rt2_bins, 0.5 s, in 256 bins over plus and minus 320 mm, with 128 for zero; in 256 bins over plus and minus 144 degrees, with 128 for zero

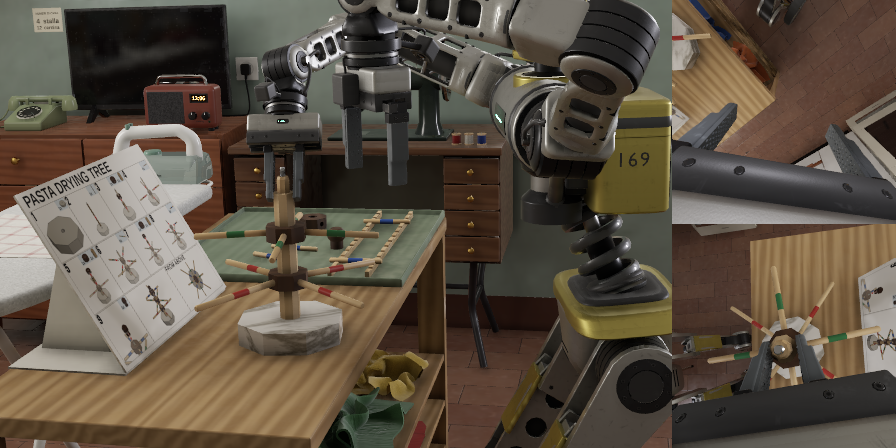R 439 1 1032, 2 50 -86, 100 -5 0, 29. L 300 345 1135, 0 0 -100, -42 91 0, 110. Base. Camera 301 1658 1391, 4 -97 -24, -100 -3 -4

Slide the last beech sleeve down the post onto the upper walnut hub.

0 128 128 128 128 128 128 147 128 128 128 128 128 128 0 128 128 128
